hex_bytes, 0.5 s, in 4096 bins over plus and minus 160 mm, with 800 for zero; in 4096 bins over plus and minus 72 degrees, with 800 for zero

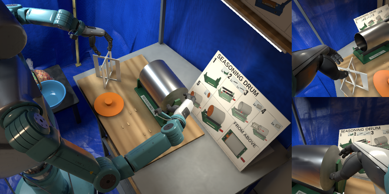R 148 1080 780, -23 60 77, 85 -26 45, 70, tips 15 5 124, 21 89 126, 4 89 125. L -173 1032 1024, 29 92 -27, -86 12 -50, 35, tips 15 -22 124, 21 -72 126, 4 -72 126. Base. Camera 1234, 1 80 60, 100 -1 0

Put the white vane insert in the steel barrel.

80080080080080080045E80080080080080080080080080080E809978800800800AF08087F97FB8008057F98008187F9800800800
